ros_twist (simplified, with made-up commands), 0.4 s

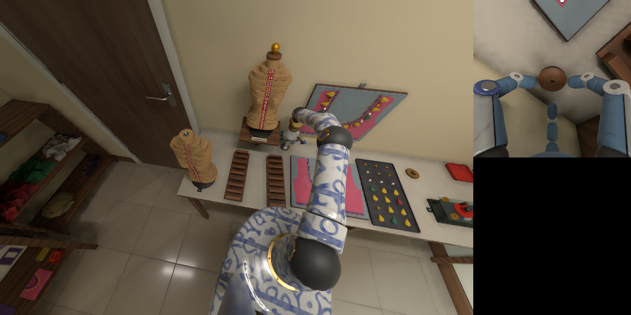R 678 80 40, 5 1 -100, -42 91 -1, 55, tips 0 -36 137, 31 18 137, -30 18 137. Base. Camera 6 174 831, 50 18 -85, 33 -94 0

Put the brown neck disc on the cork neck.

twist: {linear: {x: 0.001, y: 0.001, z: -0.010}, angular: {x: 0.00, y: 0.00, z: 0.00}}
gripper: {position: 0.055}
thumb: {thumb_x: 0.000, thumb_y: 0.000, thumb_z: 0.000}
index: {index_x: 0.000, index_y: 0.000, index_z: 0.000}
middle: {middle_x: 0.000, middle_y: 0.000, middle_z: 0.000}
cmd_vel: {linear: {x: 0.000, y: 0.000}, angular: {z: 0.000}}
